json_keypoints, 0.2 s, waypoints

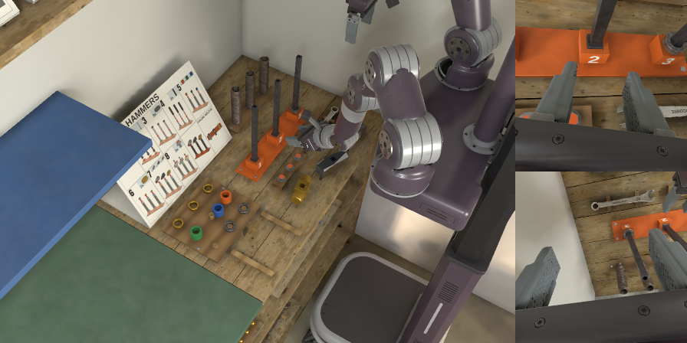R 378 -281 392, 0 0 -100, 0 100 0, 94. L 448 -80 85, 76 -21 -62, -21 -98 7, 49. Base. Camera -85 1027 1452, 32 -53 -79, -85 -53 1
{"right": {"points": [378.6, -281.0, 512.0, 378.3, -337.7, 391.9, 378.3, -223.7, 392.2]}, "left": {"points": [356.6, -55.0, 159.5, 440.4, -113.5, 87.7, 454.8, -46.0, 82.9]}, "base": [0.0, 0.0, 0.000]}

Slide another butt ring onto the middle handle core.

{"right": {"points": [378.5, -280.5, 512.1, 378.4, -337.4, 392.0, 378.4, -223.4, 392.1]}, "left": {"points": [347.6, -10.3, 164.3, 442.0, -48.9, 92.3, 440.8, 20.1, 87.1]}, "base": [0.0, -0.1, 0.000]}
